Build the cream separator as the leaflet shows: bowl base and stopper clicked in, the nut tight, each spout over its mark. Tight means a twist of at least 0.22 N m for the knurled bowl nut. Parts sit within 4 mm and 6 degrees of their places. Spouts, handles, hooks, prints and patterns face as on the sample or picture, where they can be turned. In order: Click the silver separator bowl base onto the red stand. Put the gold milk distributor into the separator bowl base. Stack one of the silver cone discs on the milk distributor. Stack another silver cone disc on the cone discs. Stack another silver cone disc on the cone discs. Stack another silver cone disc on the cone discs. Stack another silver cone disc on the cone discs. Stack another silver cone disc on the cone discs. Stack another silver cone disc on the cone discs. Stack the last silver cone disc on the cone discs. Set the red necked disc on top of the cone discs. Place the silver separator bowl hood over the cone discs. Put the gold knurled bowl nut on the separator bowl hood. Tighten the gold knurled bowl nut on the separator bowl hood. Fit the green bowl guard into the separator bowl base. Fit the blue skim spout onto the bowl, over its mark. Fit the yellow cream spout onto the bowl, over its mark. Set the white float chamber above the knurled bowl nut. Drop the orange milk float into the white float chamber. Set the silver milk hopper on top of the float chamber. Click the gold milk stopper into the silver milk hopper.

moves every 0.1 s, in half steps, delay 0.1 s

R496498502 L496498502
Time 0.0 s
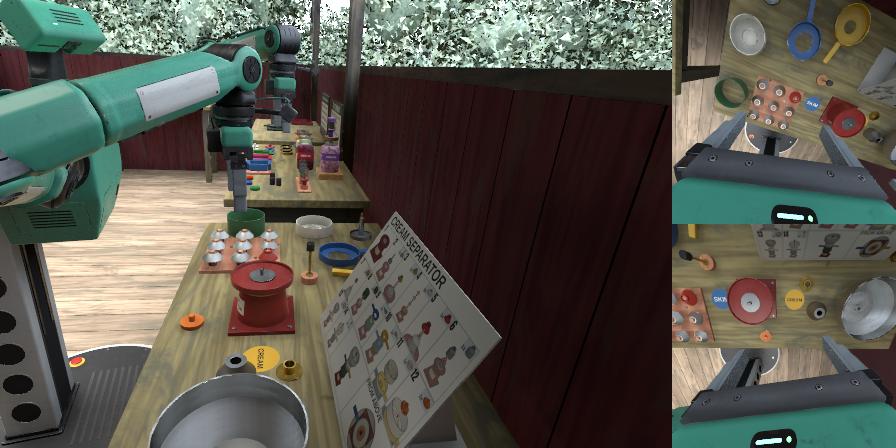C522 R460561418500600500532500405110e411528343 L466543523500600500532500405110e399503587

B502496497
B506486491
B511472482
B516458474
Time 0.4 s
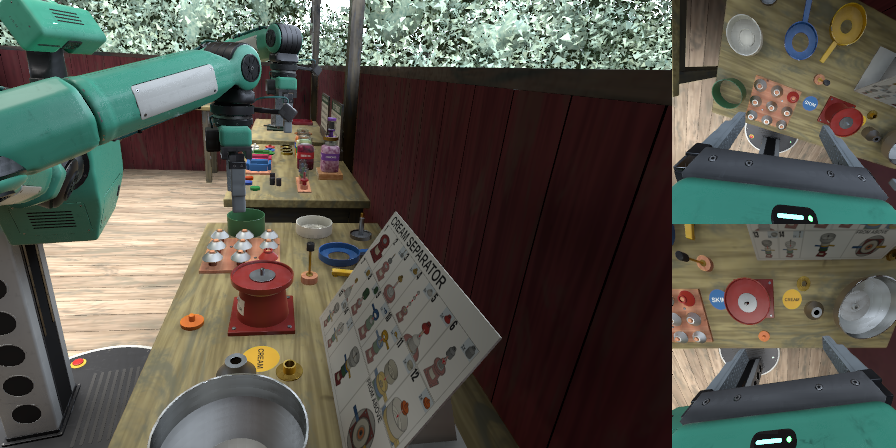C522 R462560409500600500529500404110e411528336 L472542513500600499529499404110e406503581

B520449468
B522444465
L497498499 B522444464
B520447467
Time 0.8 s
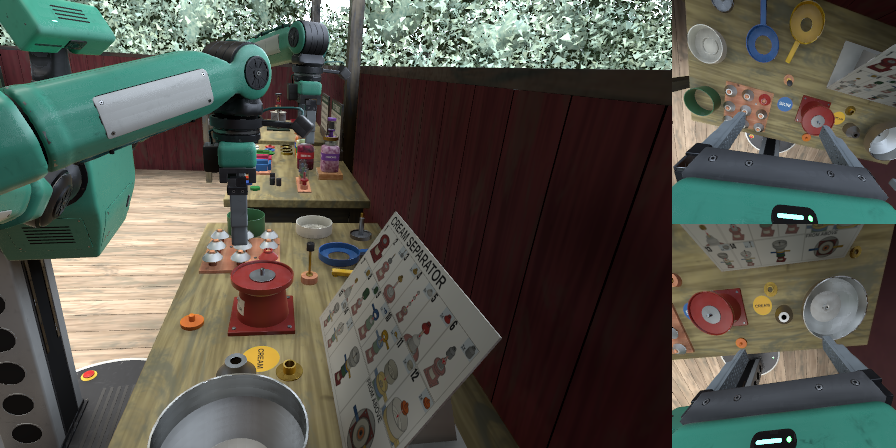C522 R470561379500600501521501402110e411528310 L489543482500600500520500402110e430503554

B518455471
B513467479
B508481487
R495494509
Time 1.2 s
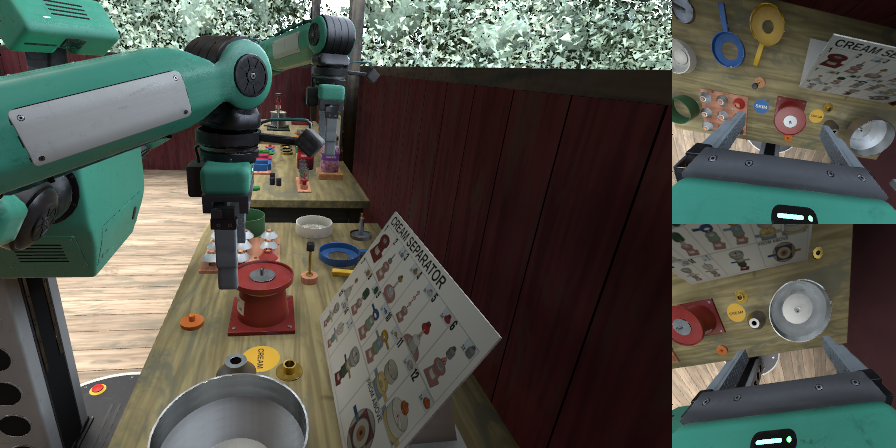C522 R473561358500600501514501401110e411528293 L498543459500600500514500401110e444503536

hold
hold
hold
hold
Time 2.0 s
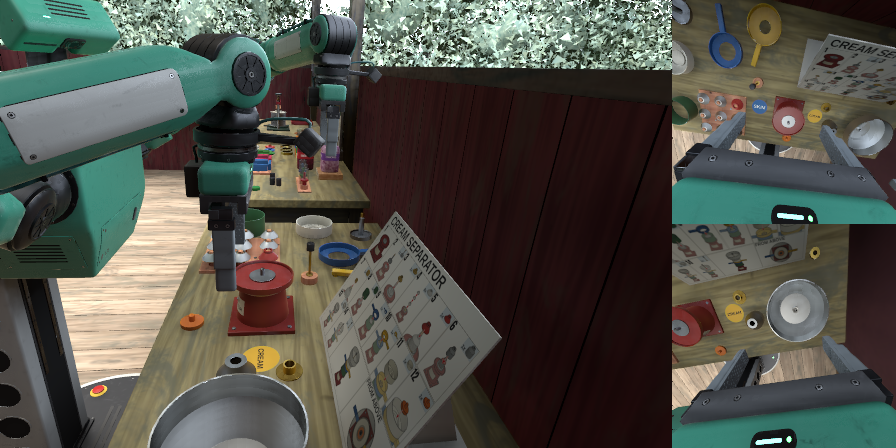C522 R473561358500600500514500401110e410528293 L498543460500600500514500401110e445503535

R506494521e519486511 L506514526500500500460
R516490541e535474521 L512530552500500500460
R520490555 L517542574500500500460
R519494551497500499500 L520550586500500500469
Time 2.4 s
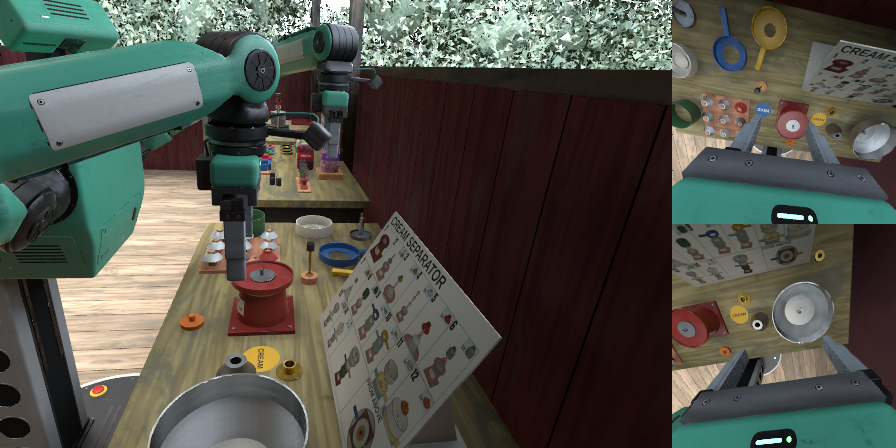C522 R477559367500600500514500401110e416523297 L501550472500600500514500401035e444507543

R511500537 L523552591e492534560
R505506520 L521554592e489534559
R500508509 L523552591e487536555
L523554591500498500500e488538553
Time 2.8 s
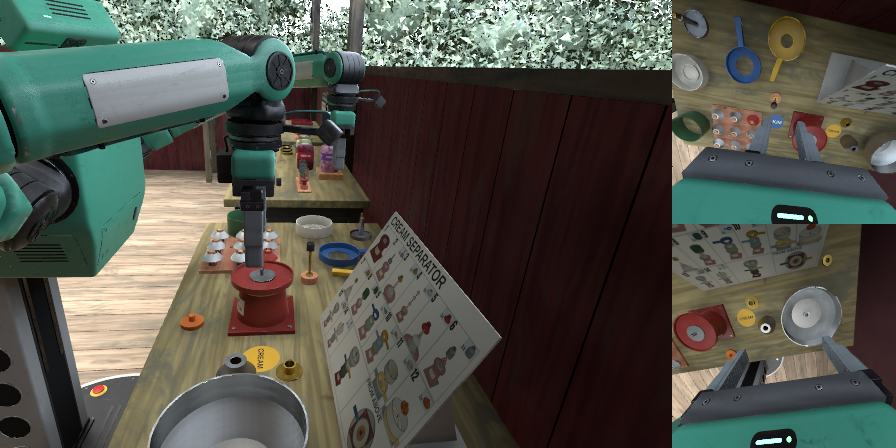C522 R478561370500600499514499401110e419519300 L506560488500600500514500401035e442514555

L524554593e486538549
L522554594e487538546
L522556594e487538542
L524554593e485538541
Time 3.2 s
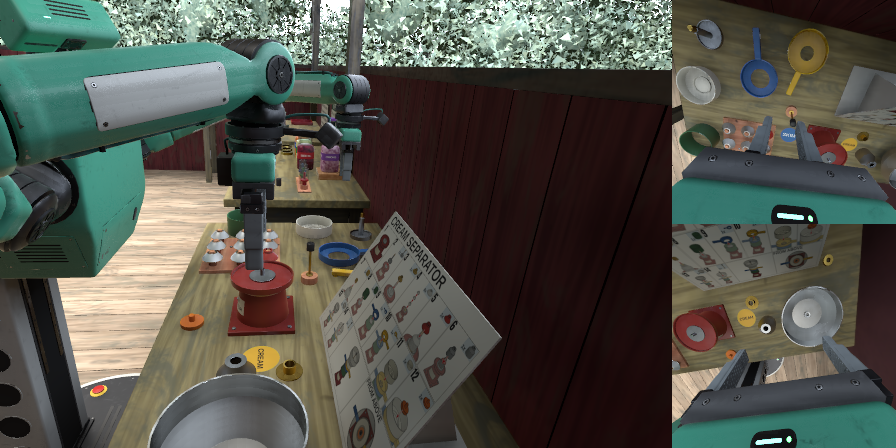C522 R478561371500600500514500401110e419519299 L511572507500600500515500401035e438522566

L524556593e486538536
L523556591e488536530
L524554593e489536528
R498498501 L524554593e491532522
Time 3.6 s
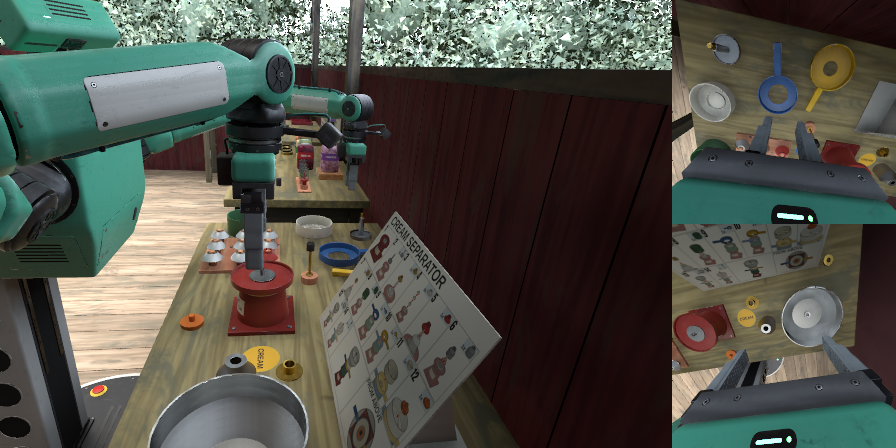C522 R478561371500600500514500401110e419520299 L517585529500600500515500401035e435529573

L524554593
L523556591
L523556591500498500500
L523556591
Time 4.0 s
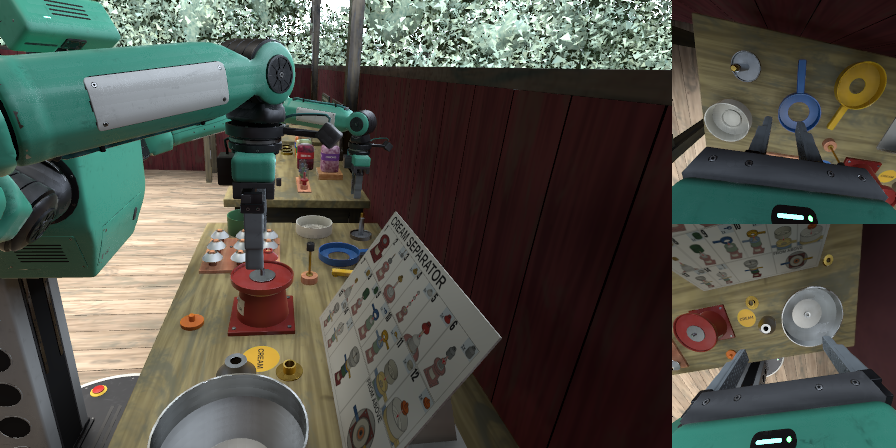C522 R478561371500600500514500401110e419520299 L522596546499600499515500401035e434537577

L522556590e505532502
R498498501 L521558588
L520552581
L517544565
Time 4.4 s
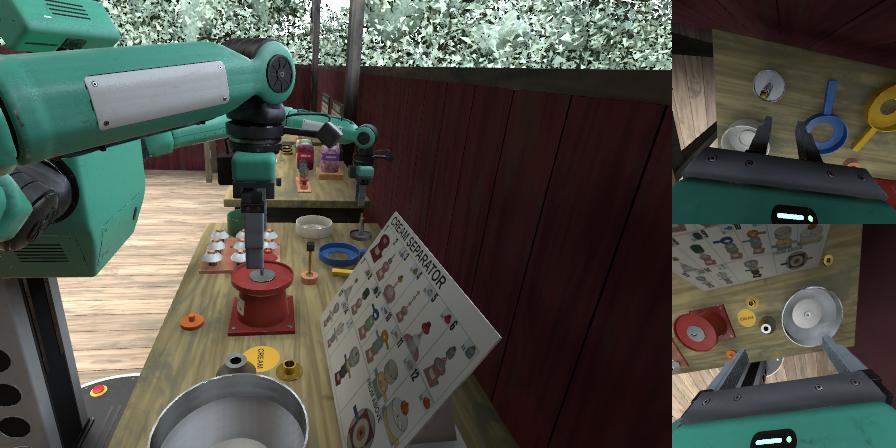C522 R478561371500600500514499401110e420519300 L527609566499600499516499401035e435544577

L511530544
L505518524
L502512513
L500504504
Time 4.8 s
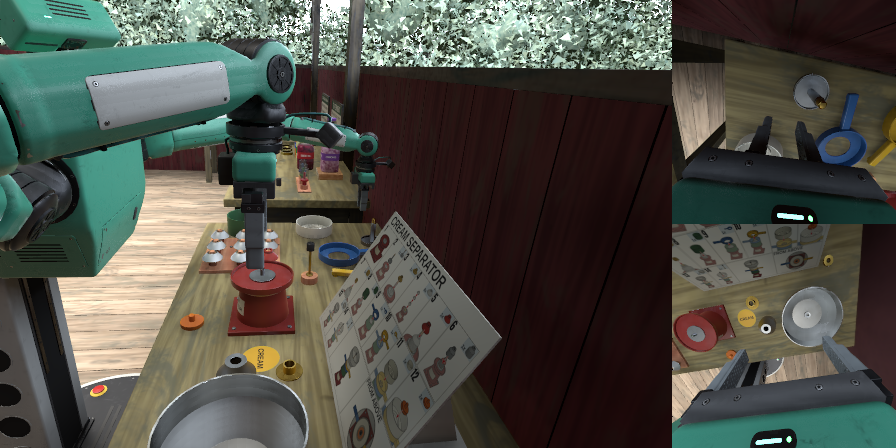C522 R478561371500600500514499401110e420519300 L529613571499600499516500401035e436547577

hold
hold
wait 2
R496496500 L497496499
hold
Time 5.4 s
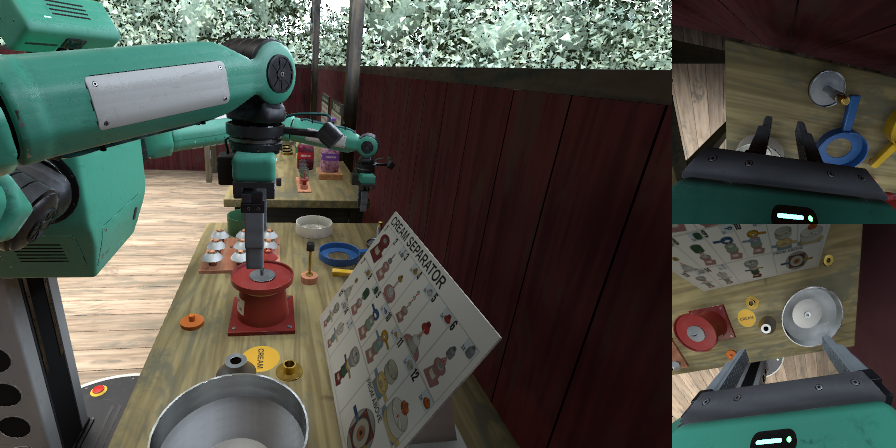C522 R478560371500600500514500401110e419519300 L529613571500600500516500401035e436547577

hold
hold
L505496488500496500500
L515492477502492499500
L526490463502482499500
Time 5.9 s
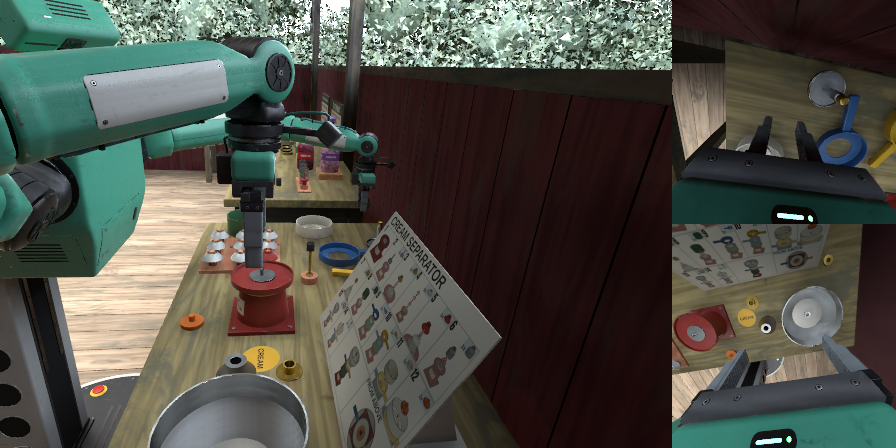C522 R478560371500600499514499401110e419519299 L530613569500600500518500402035e438547575

L531490455500470500500e537496453
L534492452499464498500
L536492451499462498500
L535498454500464500500
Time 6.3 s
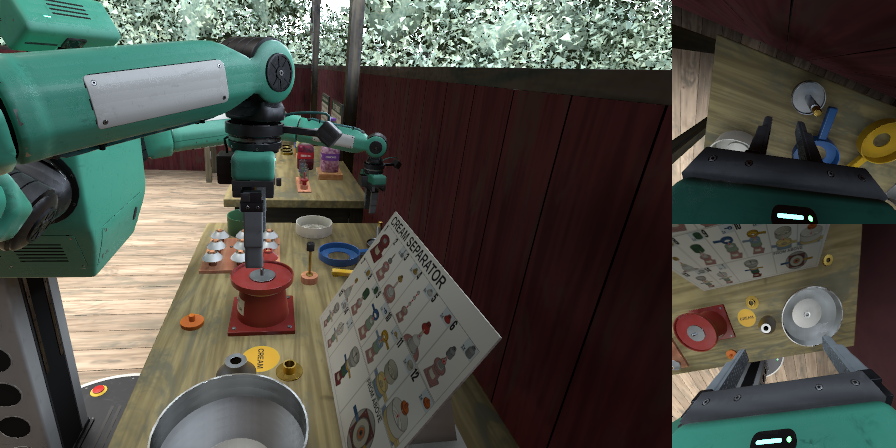C522 R478560371500600500514499401110e419519299 L537611560500600500538500407035e445547566

L531508458500468500500
L521524470500478500500
L510536484
R496498502 L504542494499496498500
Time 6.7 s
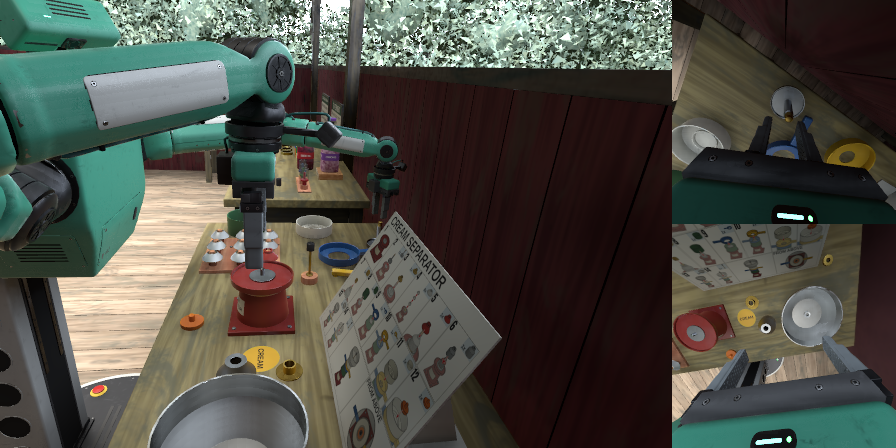C522 R478560371500600500514500401110e419519299 L543614553500600500555500417035e450550558

L497544499
L496544502
L496546502
L498544501e510526484
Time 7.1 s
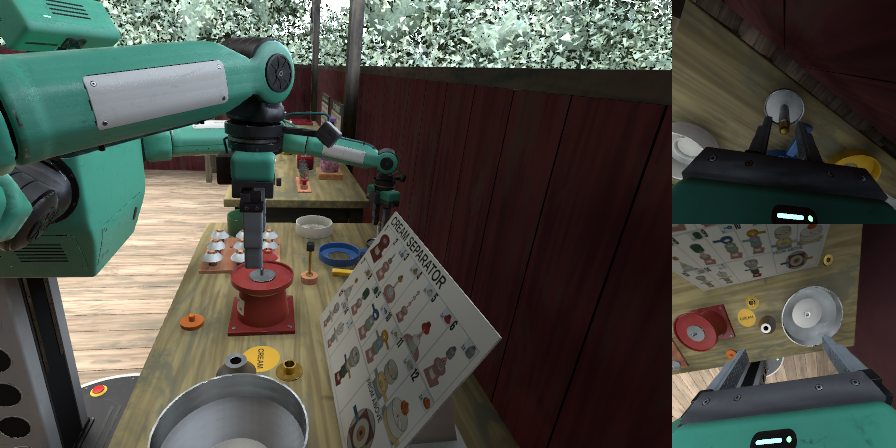C522 R478560371500600500514500401110e419519299 L543625552500600499556499417035e451556557

L497544499e507520483
L497540499e507520483
L497536499502500499500e508528485
L496528502e507526488
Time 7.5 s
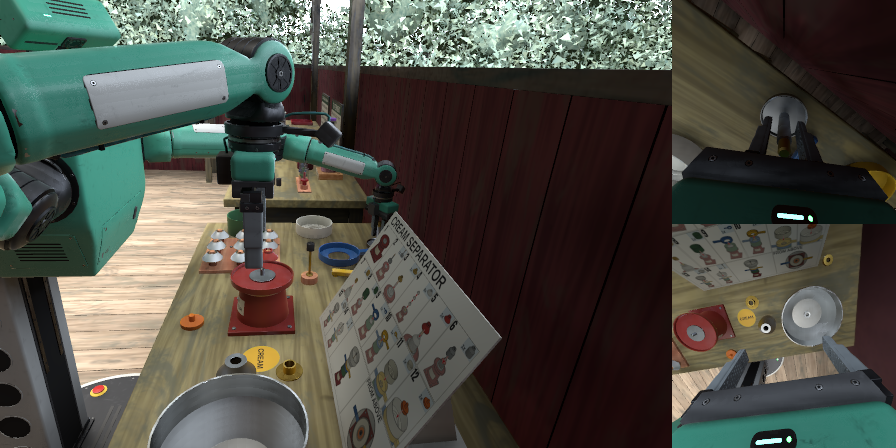C522 R478561371500600500514500401110e419520299 L543634552500600500556500417035e452560555

L498516501500500500500e506518486
Le505504487
hold
hold
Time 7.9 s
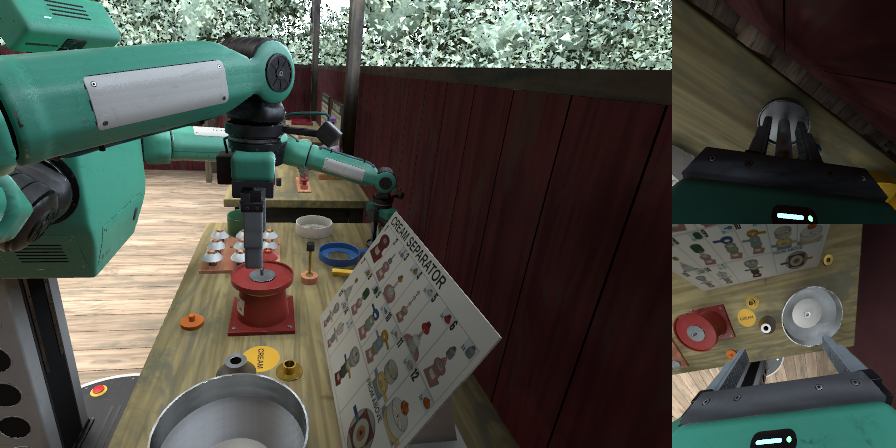C522 R478560371500600500514500401110e419519299 L544636552500600500556500417035e452561554

hold
L496498500500500500465
hold
hold
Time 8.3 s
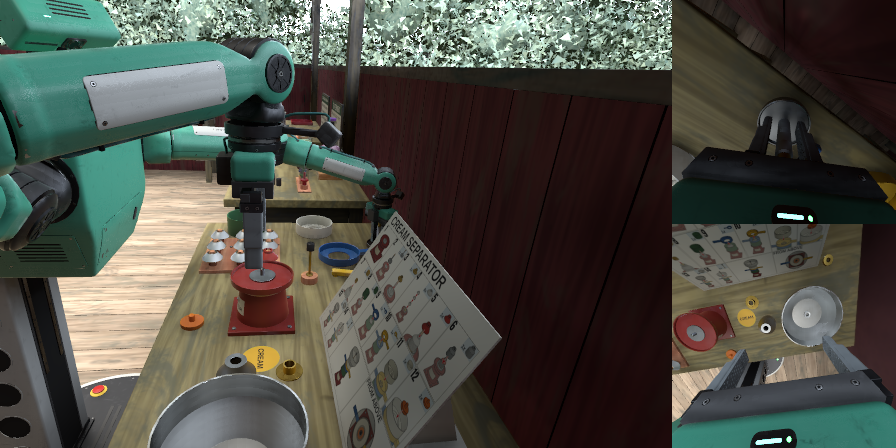C522 R478561371500600500514500401110e419519299 L543636552500600500556500417017e452561555

hold
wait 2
L498484501
L495466498
L488436488
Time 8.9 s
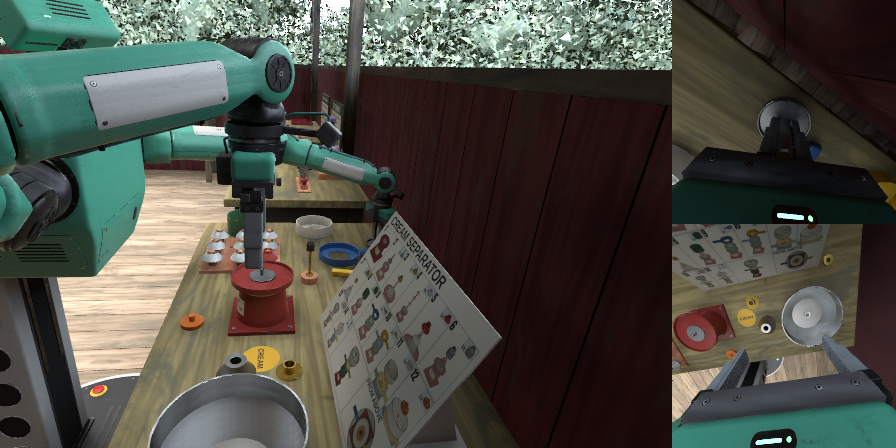C522 R478561371500600500514500401110e419519299 L544635552500600500556500417017e452559555

L476416478
L459412462
L445420447
L435434432e469446537
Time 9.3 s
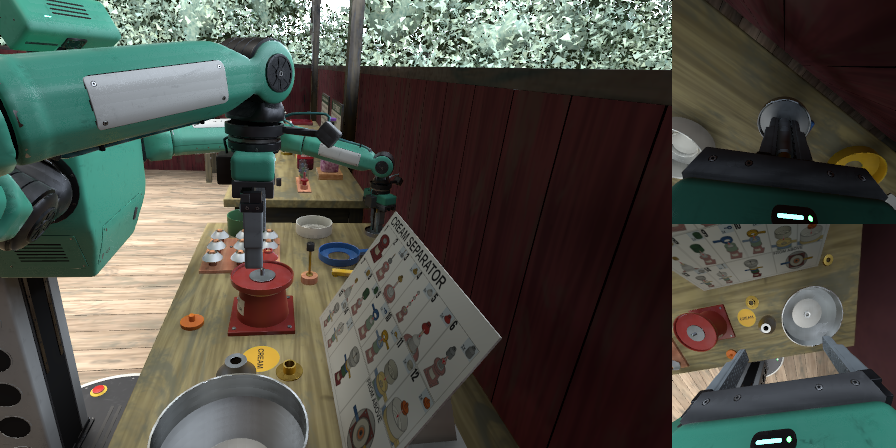C522 R478560371500600500514500401110e419519299 L536618545501600500556500417017e446548565

L432446426
L428456422
L429464419
L427470416e488474508
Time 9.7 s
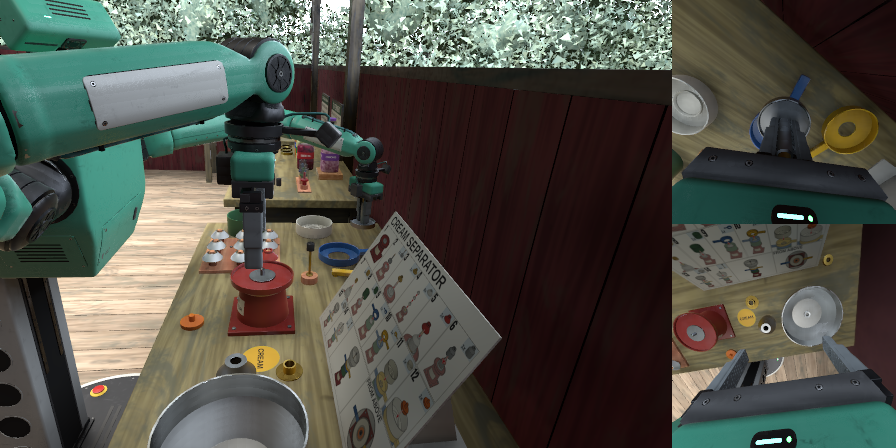C522 R478560371500600500514500401110e419520299 L522608529501600500556500417017e440540571

L428474413e494474501
L430476412e499474494
L431478409
L431482409
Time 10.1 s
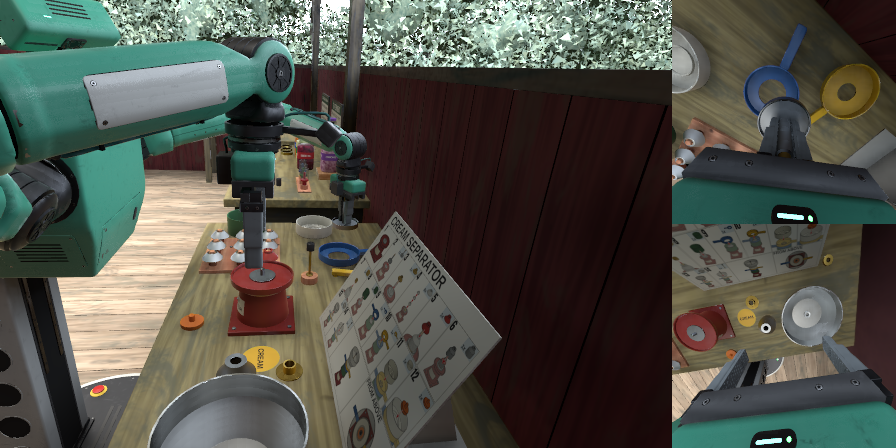C522 R478560371500600500514500401110e419519299 L510604513501600500556500417017e438534571

L430484408
L433486410
L435488409e521482465
L434490408e523478460
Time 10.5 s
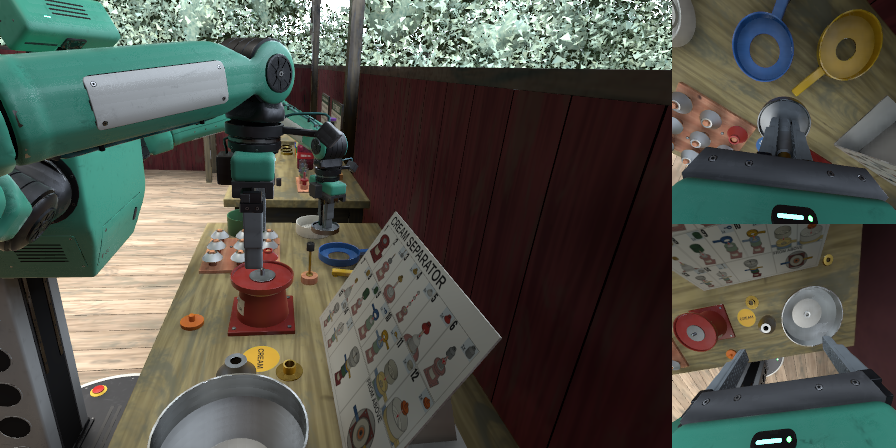C522 R478560371500600500514500401110e419519299 L496602494500600500556500417017e441531567

L436490407
L435492405
L439494408
L438496406e531486436
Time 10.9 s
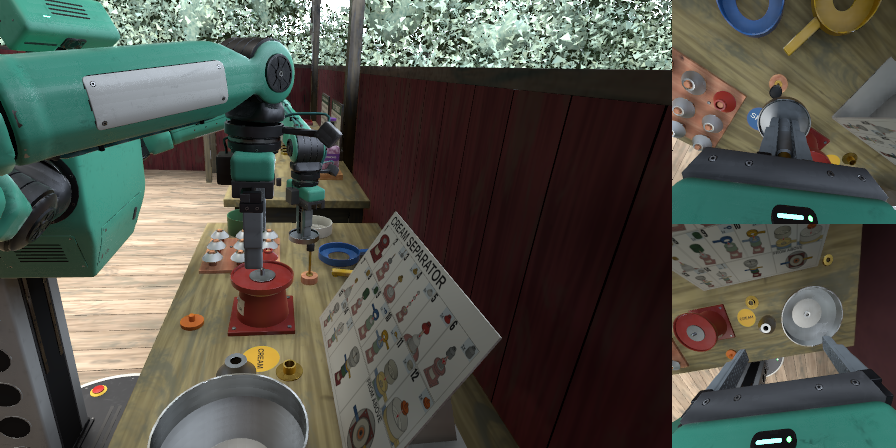C522 R478561371500600500514500401110e419519299 L483601474500600500556500417017e447527556

L440496405e532488429
L442498406e530488425
L446500409e527490424
L457502427
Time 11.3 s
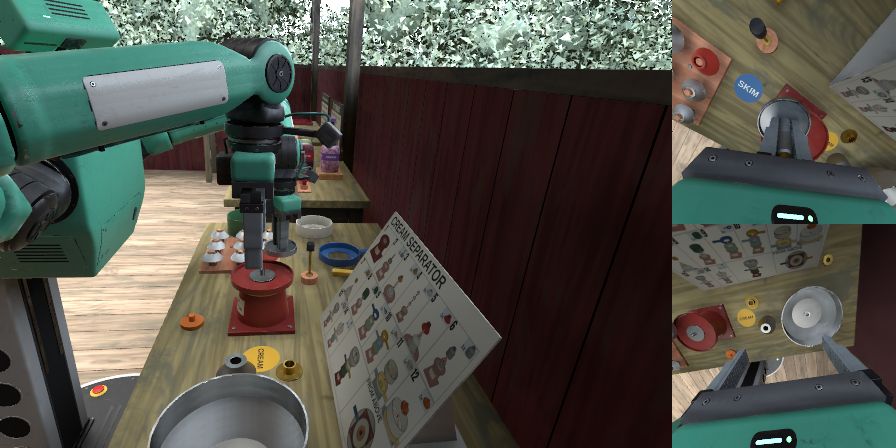C522 R478561370500600500514500401110e419519300 L471601454500600500556500417017e453524541

L471502450
L484502472
L490502485
L495500494
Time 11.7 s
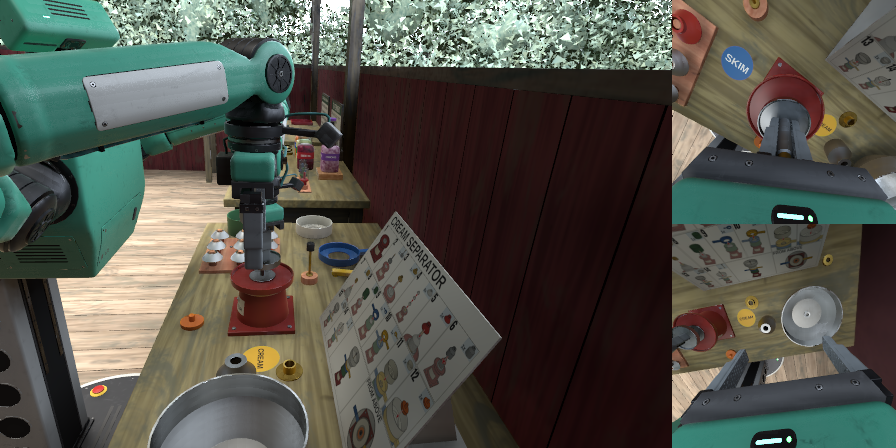C522 R478560371500600500514500401110e420519300 L466602444500600500556500417017e455524534

hold
hold
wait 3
L497498504
hold
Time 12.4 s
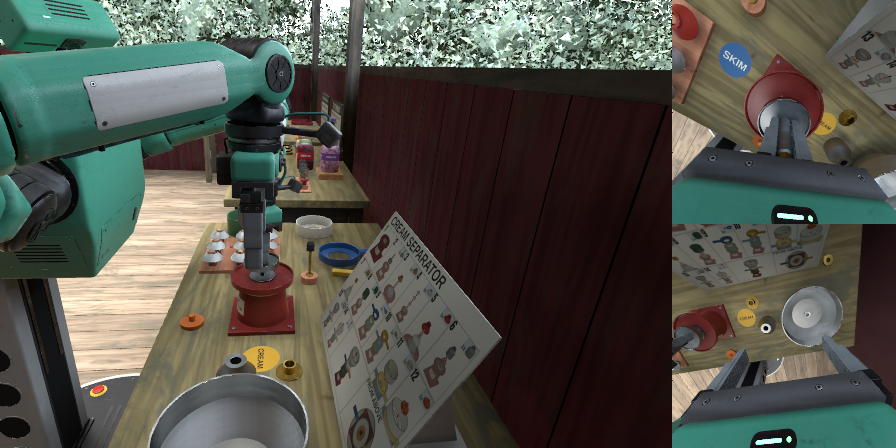C522 R478561371500600500514500401110e419519300 L465602444500600500556500417017e455524533

L497498504
hold
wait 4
L499502503
L499510503
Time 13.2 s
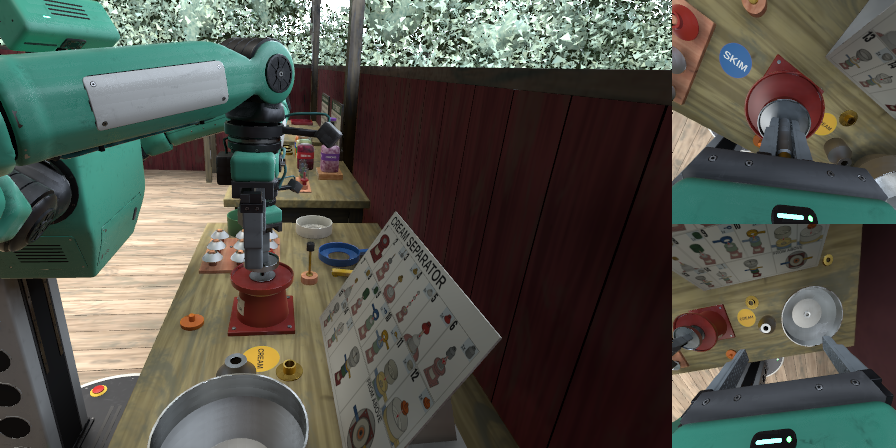C522 R478561371500600500514500401110e419519300 L465603444500600500556500417017e455525534

L499516503
L499518503
L499518503
L496516502
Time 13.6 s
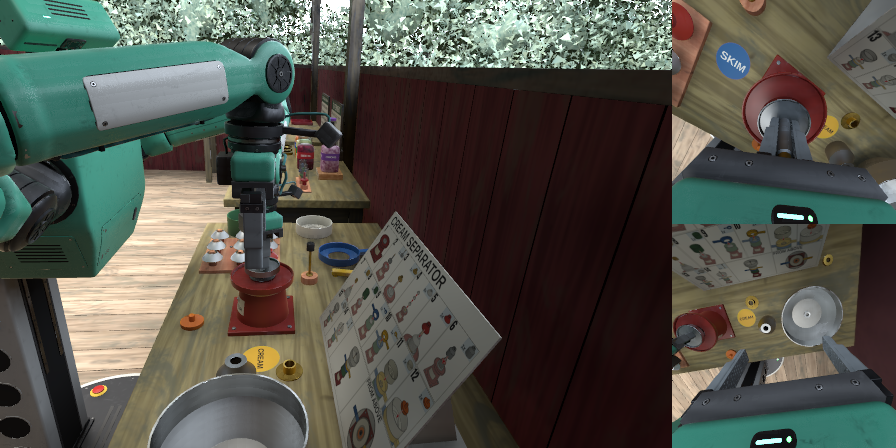C522 R478561371500600500514500401110e419519300 L466607444500600500556500417017e456527534

L498512501
L498508501
L496504502
hold
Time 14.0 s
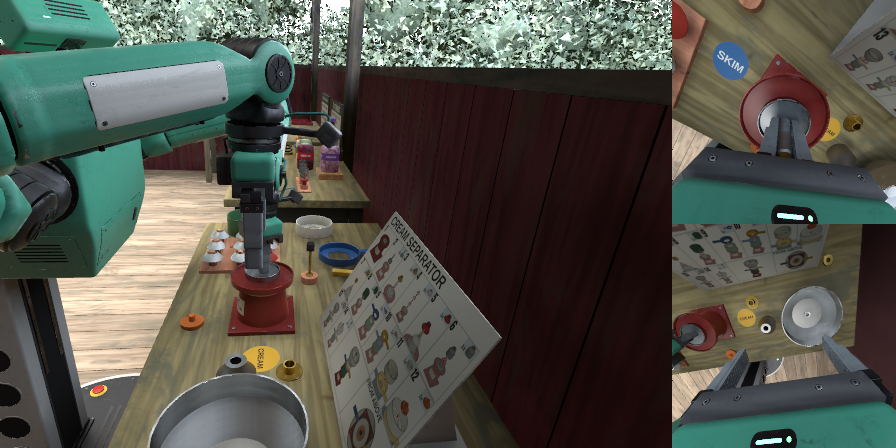C522 R478561371500600500514500401110e419519300 L466609444500600500556500417017e456528533

hold
L498504501
L498508501
L498514501
L496524502
L496532502
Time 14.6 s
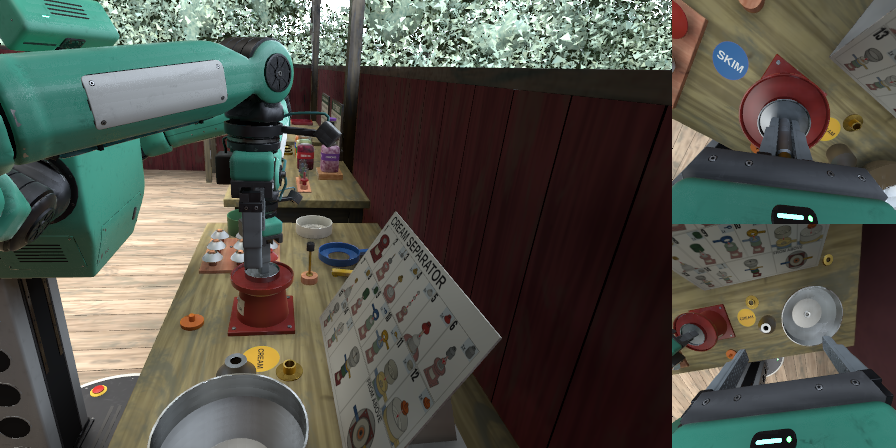C522 R477560371500600500514500401110e420519300 L466609444500600500556500417017e457528533

L496540502
L497548504
L496550502
L496552502
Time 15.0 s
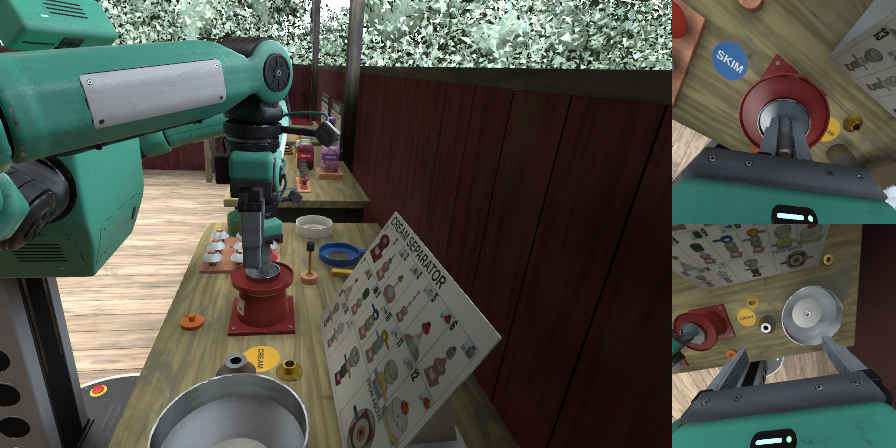C522 R477560371500600500514500401110e420519300 L466609444500600500556500417017e457529533

hold
R503500501 L503500501
hold
L502500499500500500500
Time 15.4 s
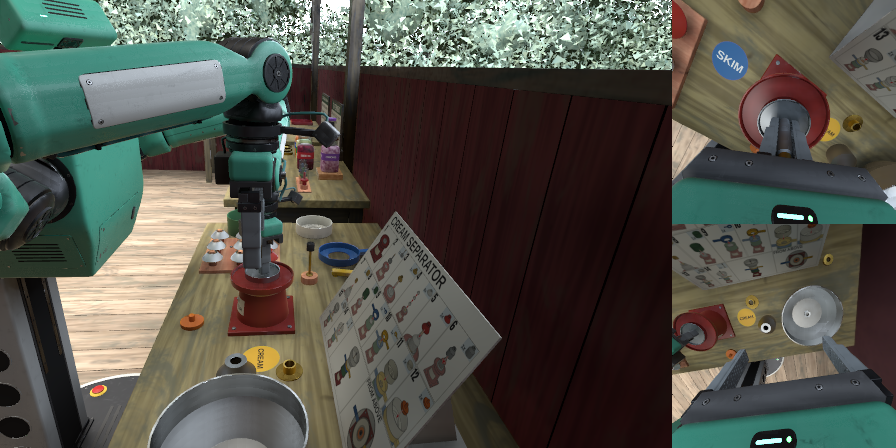C522 R478561370500600500514500401110e420520300 L466609444500600500556500417017e457529534

hold
hold
R498500501
L502498499
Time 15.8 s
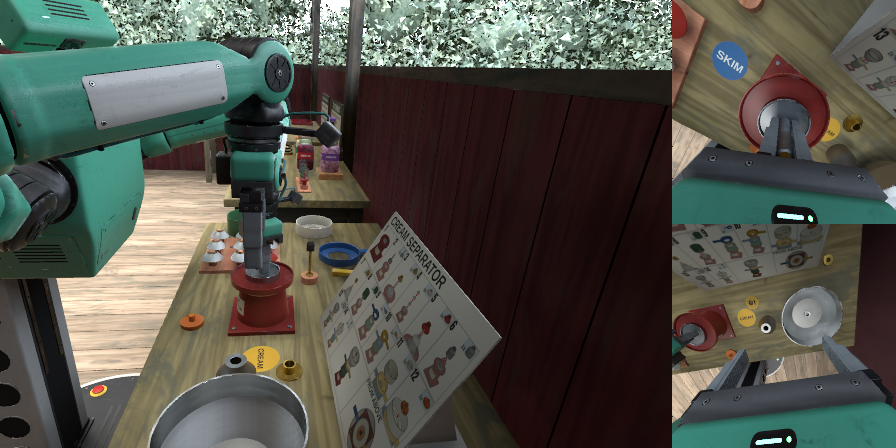C522 R478561371500600500514500401110e420520300 L466609444500600500556500417017e457529533

L502496499
hold
L503494501
hold
hold
L502496499500500500518
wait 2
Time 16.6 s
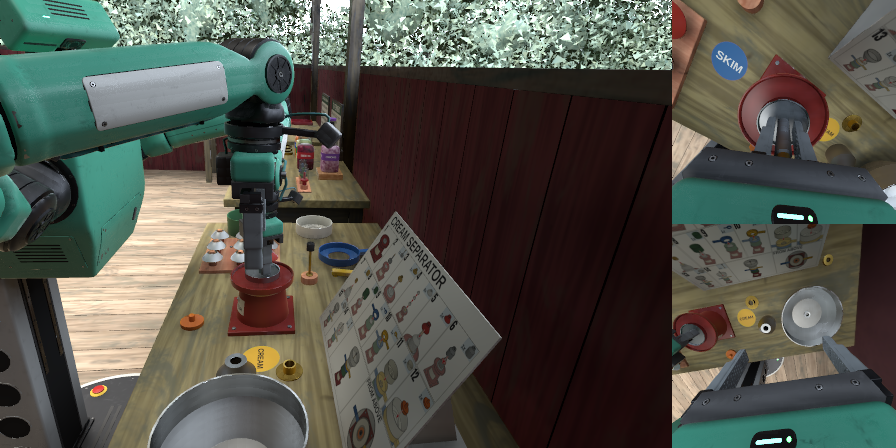C522 R478561371500600500514500401110e420519300 L466609444500600500556500417035e457529533

hold
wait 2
L497484504
L499464503
L498434501
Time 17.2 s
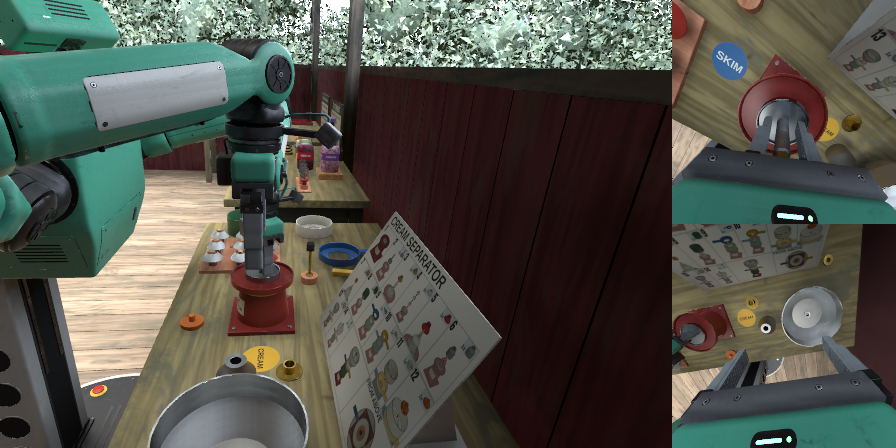C522 R478561371500600500514500401110e420519300 L466607444500600500556500417035e456527534

L498414501e485456505
L499416503
L496430506
L489448528
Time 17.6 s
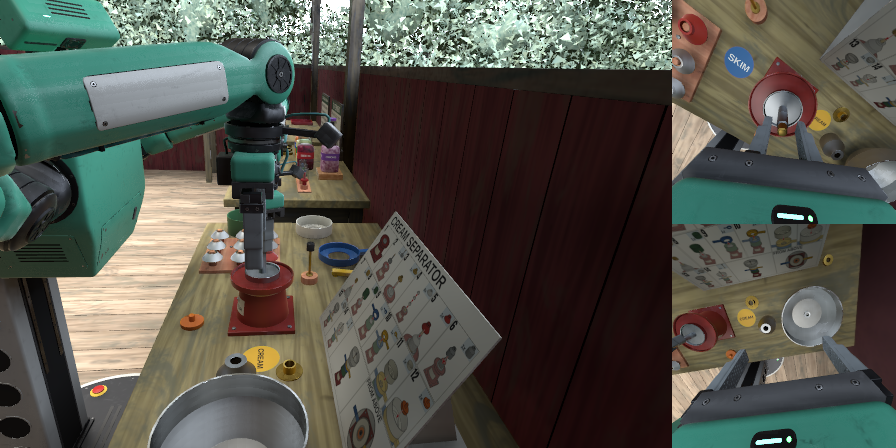C522 R478561371500600500514500401110e420519299 L466589444500600500556500417035e453519536

L479456553
L469462582
L462466599e451486596
L459472607e442492600
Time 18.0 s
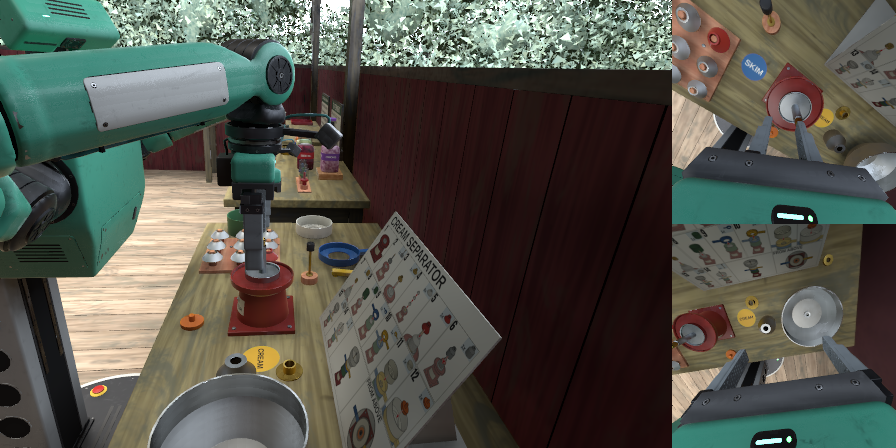C522 R478561371500600500514500401110e420519300 L462582456500600500556499417035e445516551

L458474610e436498601
L458476610501500502500e430508602
L458478610e424512600
L457480611e416518597
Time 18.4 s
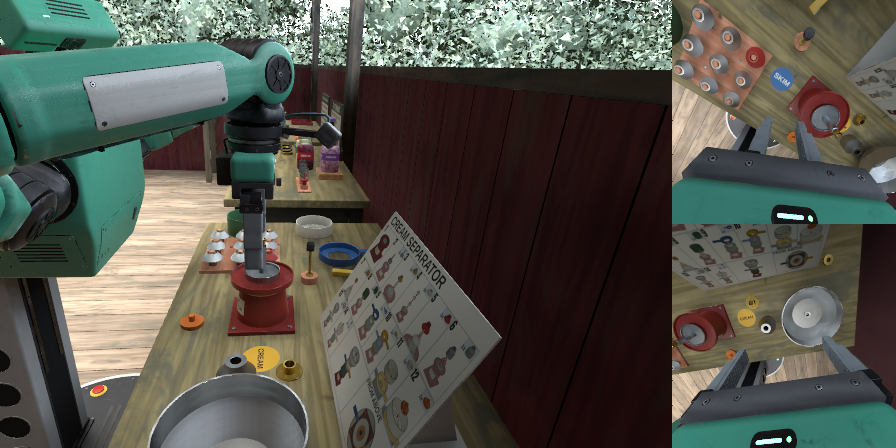C522 R478561371500600500514500401110e419520299 L454577479500600499556499417035e430516572

L457482611e410524594
L458484610e405530587
L459486607e401534580
L467492588
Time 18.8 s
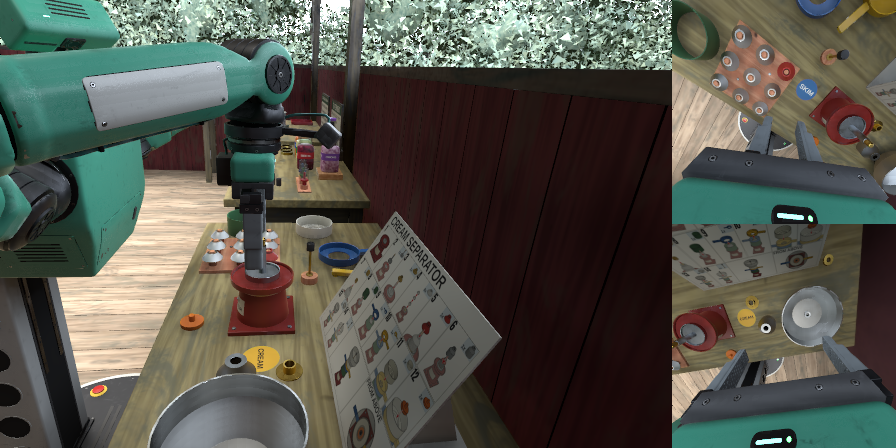C522 R478561371500600500514500401110e419519299 L445573501500600499556499417035e410522591

L476498563
L486502538
L492504520
L495502509
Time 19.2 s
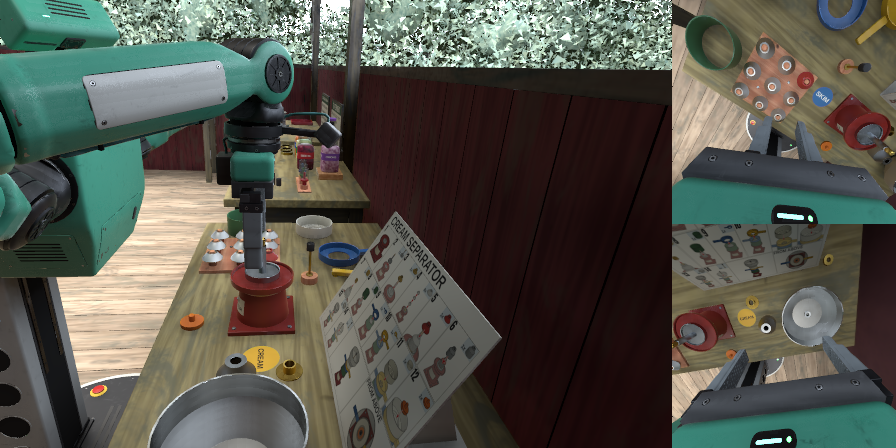C522 R478561371500600500514500401110e420519299 L441573513500600500556499417035e401527597

hold
hold
hold
B497497500
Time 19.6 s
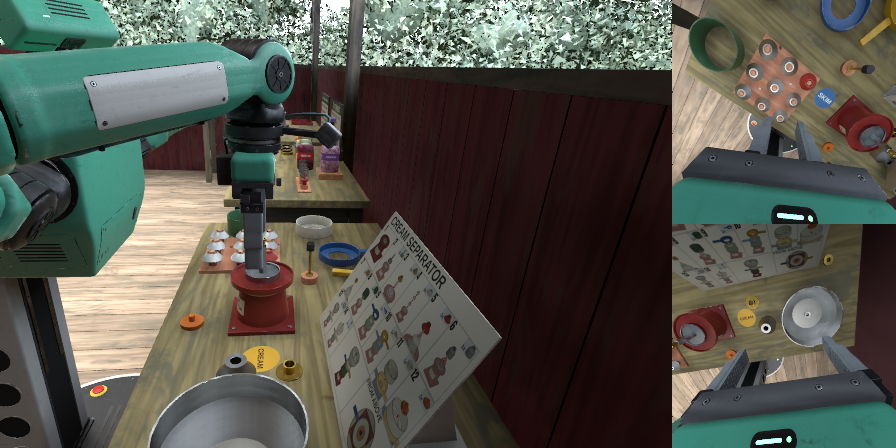C522 R478561371500600500514499401110e420519299 L441573514500600500556500417035e400527597

B489488500
B478476500
B470468500
B468466500
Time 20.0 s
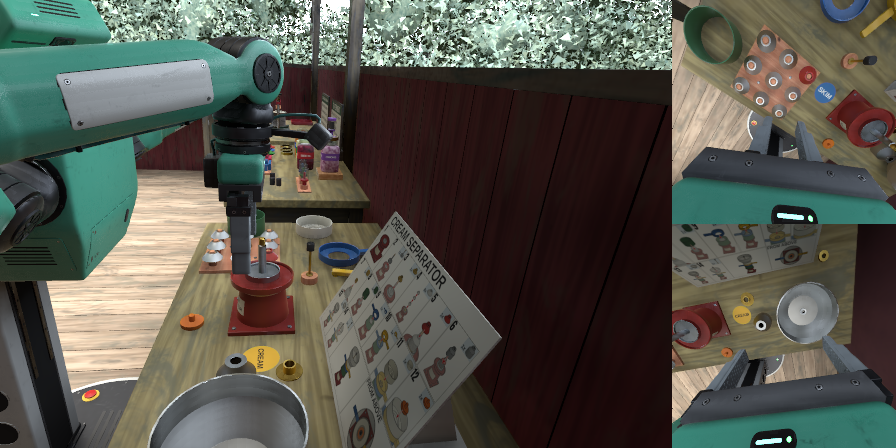C522 R471561362500600499514499401110e413520290 L434574505500600500556500417035e394527588

B474472500
B485484500
hold
hold
